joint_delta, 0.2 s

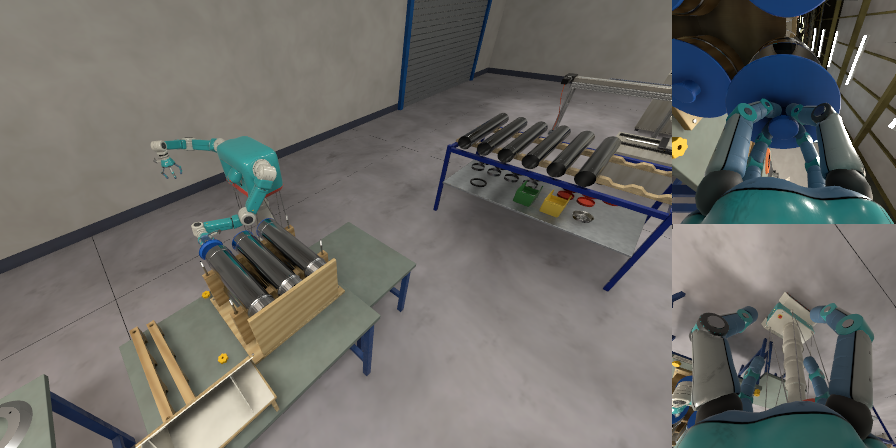R joints 46 77 -22 110 96 -111 -130, 391 -397 527, -3 5 -100, -99 13 4, 76, tips 0 -44 123, 44 0 123, 0 44 123, -44 0 123. L joints 32 -6 -7 68 -92 -104 -52, 497 352 401, 7 100 0, -72 5 69, 19, tips 0 12 123, 13 0 122, 0 -20 124, -19 0 124. Torso joints 478. Base. Camera 719 1666 1464, -51 -58 -64, -73 69 -4

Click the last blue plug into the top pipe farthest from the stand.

R500500500500500500500501t500499500i501500500m500500500r500500500 L500501500501500501500485t498487493i481491489m494538470r536493472 B500500500
